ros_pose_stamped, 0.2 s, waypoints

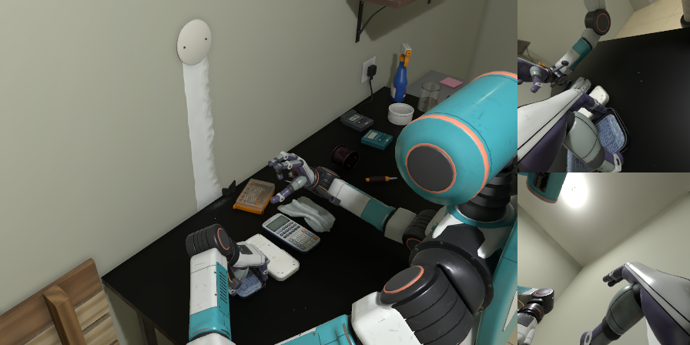R 552 -86 202, 16 99 -1, 2 0 100, 92, tips 15 -6 122, 24 100 120, 6 101 123, -9 31 78, -18 32 70. L 488 89 31, 12 -2 -99, 19 98 0, 73, tips 15 -3 122, 24 -91 123, 7 -91 123, -8 -29 71, -16 -30 62. Camera -84 690 959, 54 -60 -59, -75 -66 -1
right_pose: {position: {x: 0.5518, y: -0.0858, z: 0.2017}, orientation: {x: 0.064, y: 0.707, z: 0.703, w: 0.053}}
right_gripper: {position: 0.0917}
right_thumb: {thumb_x: 0.0151, thumb_y: -0.0062, thumb_z: 0.1225}
right_index: {index_x: 0.0237, index_y: 0.0997, index_z: 0.1204}
right_middle: {middle_x: 0.0063, middle_y: 0.1012, middle_z: 0.1230}
right_ring: {ring_x: -0.0086, ring_y: 0.0313, ring_z: 0.0784}
right_little: {little_x: -0.0181, little_y: 0.0325, little_z: 0.0701}
left_pose: {position: {x: 0.4879, y: 0.0886, z: 0.0310}, orientation: {x: 0.096, y: 0.993, z: -0.004, w: 0.061}}
left_gripper: {position: 0.0725}
left_thumb: {thumb_x: 0.0147, thumb_y: -0.0033, thumb_z: 0.1224}
left_index: {index_x: 0.0240, index_y: -0.0906, index_z: 0.1226}
left_middle: {middle_x: 0.0067, middle_y: -0.0909, middle_z: 0.1228}
left_ring: {ring_x: -0.0079, ring_y: -0.0292, ring_z: 0.0707}
left_little: {little_x: -0.0164, little_y: -0.0303, little_z: 0.0616}

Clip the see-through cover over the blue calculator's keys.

right_pose: {position: {x: 0.5523, y: -0.0817, z: 0.2011}, orientation: {x: 0.062, y: 0.706, z: 0.703, w: 0.054}}
right_gripper: {position: 0.0920}
right_thumb: {thumb_x: 0.0150, thumb_y: -0.0066, thumb_z: 0.1224}
right_index: {index_x: 0.0236, index_y: 0.1000, index_z: 0.1209}
right_middle: {middle_x: 0.0063, middle_y: 0.1014, middle_z: 0.1230}
right_ring: {ring_x: -0.0087, ring_y: 0.0316, ring_z: 0.0773}
right_little: {little_x: -0.0180, little_y: 0.0327, little_z: 0.0707}
left_pose: {position: {x: 0.4886, y: 0.0866, z: 0.0557}, orientation: {x: 0.093, y: 0.994, z: -0.018, w: 0.059}}
left_gripper: {position: 0.0579}
left_thumb: {thumb_x: 0.0169, thumb_y: -0.0394, thumb_z: 0.1161}
left_index: {index_x: 0.0226, index_y: -0.0705, index_z: 0.1234}
left_middle: {middle_x: 0.0059, middle_y: -0.0725, middle_z: 0.1204}
left_ring: {ring_x: -0.0080, ring_y: -0.0283, ring_z: 0.0672}
left_little: {little_x: -0.0165, little_y: -0.0301, little_z: 0.0591}
